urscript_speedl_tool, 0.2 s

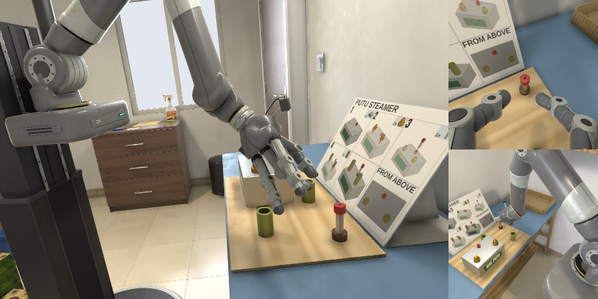R 156 229 545, 66 69 -31, -46 4 -89, 37, tips 0 -31 176, 30 122 159, 0 29 178, -30 122 159. Base. Camera 1179, -3 26 96, 99 11 0

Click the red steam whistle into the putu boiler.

speedl(in_tool([-0.015, 0.045, 0.122, 0.21, 0.41, -0.38]), a=5)
rq_move(192)
set_thumb([0.000, 0.000, 0.000])
set_index([0.000, 0.000, 0.000])
set_middle([0.000, 0.000, 0.000])
set_ring([0.000, 0.000, 0.000])
set_base([0.000, 0.000, 0.00])
